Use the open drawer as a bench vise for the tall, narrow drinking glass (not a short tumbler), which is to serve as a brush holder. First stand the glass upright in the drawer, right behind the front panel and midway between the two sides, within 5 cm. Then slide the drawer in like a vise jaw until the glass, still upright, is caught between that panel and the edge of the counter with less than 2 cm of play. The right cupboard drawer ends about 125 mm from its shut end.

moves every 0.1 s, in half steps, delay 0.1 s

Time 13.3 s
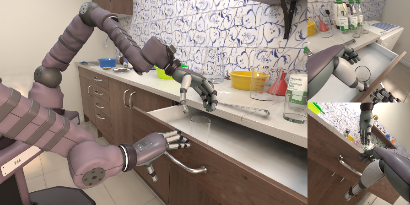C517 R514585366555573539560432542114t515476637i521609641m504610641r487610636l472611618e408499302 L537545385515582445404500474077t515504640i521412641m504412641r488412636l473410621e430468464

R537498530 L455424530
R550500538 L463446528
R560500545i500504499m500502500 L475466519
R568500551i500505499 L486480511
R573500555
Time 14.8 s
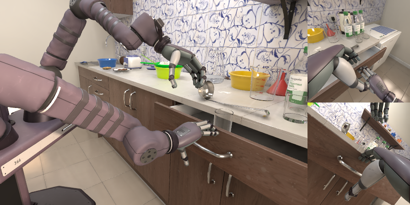C517 R540585384556573539560432542114t515476637i521609641m504610641r487610636l472611618e427509316 L529531391515583445403500474077t515504640i521412641m504412641r488412636l473410621e422463469

R488496495i500505499 Lt500511500i500489500m500489500r500489500l500488500
R475496485 Lt500513500i500486500m500486500r500486500l500486500
R457492470
R442486461i500498500 Lt500504500l500497499
R438478457i500496501
R440476461
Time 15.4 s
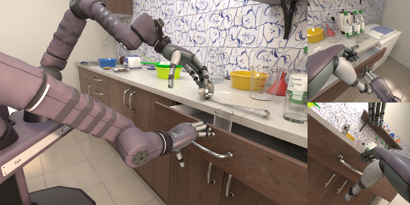C517 R533584379556573539560432542114t515475637i521612640m504610641r487610636l472611618e421504311 L529531391515582445403500474104t515518640i521398641m504399641r488398636l473396621e422463469

R453478468
R463482478
R477488487
hold
R496496500
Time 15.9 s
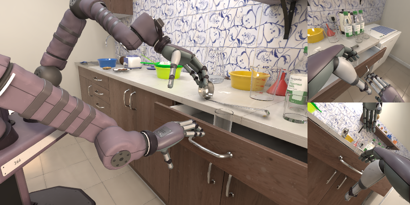C517 R525580374556573539560432542114t515476637i521609641m504610641r487610636l472611618e415499308 L529531391515583445403500474104t515517640i521398641m504399641r488398636l473395620e422463469

hold
hold
hold
hold
hold
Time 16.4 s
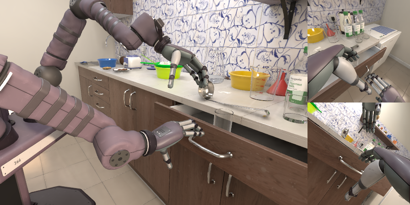C517 R525580374556573539560432542114t515476637i521609641m504610641r487610636l472611618e415499308 L529531391515583445403500474104t515517640i521398641m504399641r488398636l473395620e422463469

hold
hold
hold
hold
hold
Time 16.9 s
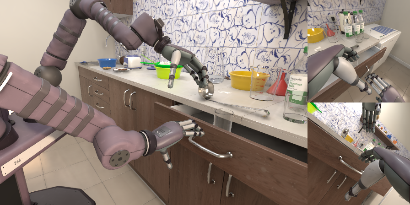C517 R525580374556573539560432542114t515476637i521609641m504610641r487610636l472611618e415499308 L529531391515583445403500474104t515517640i521398641m504399641r488398636l473395620e422463469

done
